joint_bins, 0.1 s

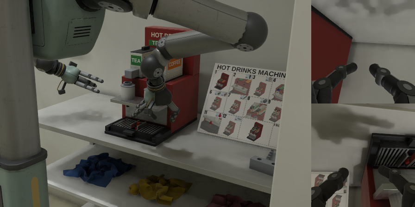R joints 66 49 -103 131 -54 -56 49, 413 -143 124, 46 13 -88, -25 97 1, 49, tips 0 -34 145, 23 103 129, 0 33 147, -23 103 129. L joints 60 79 -116 112 24 -11 -14, 521 321 145, 78 -36 -50, 35 93 -12, 20, tips 0 20 145, 23 -99 132, 0 -18 147, -23 -103 129. Torso joints 838. Base. Camera -630 -861 576, 77 56 -30, 59 -81 2

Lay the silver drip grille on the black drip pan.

135 140 132 122 119 154 121 102 128 128 128 128 128 128 128 128 128 128 128 128 128 128 128 128 128 128 128 39 128 128 128 128 128 128 128 128 128 128 128 128 128 128 128 128
